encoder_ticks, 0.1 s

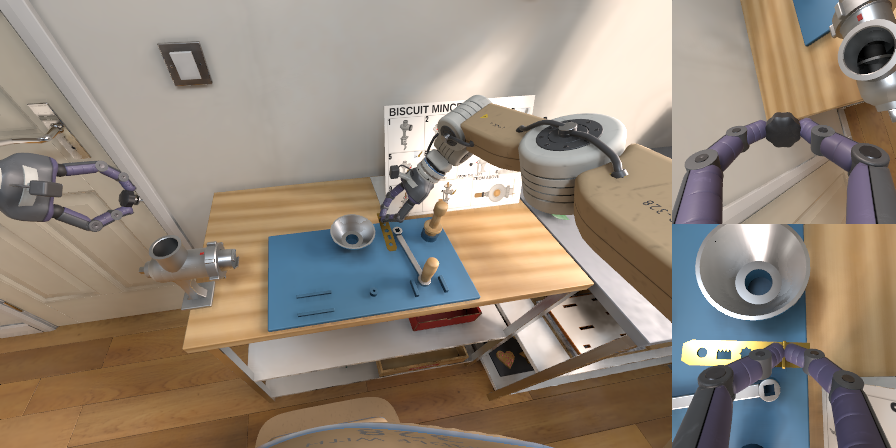R joints 86 14 -118 27 -53 51 122, 545 -210 74, 3 51 -86, 100 -4 1, 0, tips 0 -7 145, 0 6 146. L joints 97 67 -86 104 -54 9 110, 497 299 255, 49 -50 -72, -74 20 -64, 23, tips 0 19 145, 0 -20 146. Torso joints 495. Base. Head -9 49. Camera 100 -11 581, 65 -11 -75, -16 -99 0
3026,2205,707,2357,1445,2626,3437,0,0,-7,145,0,6,146,3153,2812,1072,3232,1430,2152,3297,23,0,19,145,0,-20,146,495,0,0,2048,1944,2601

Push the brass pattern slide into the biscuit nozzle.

3027,2209,714,2363,1439,2620,3432,0,0,17,131,0,-27,124,3153,2812,1072,3232,1430,2152,3297,8,0,-4,134,0,15,127,495,0,0,2048,1946,2601
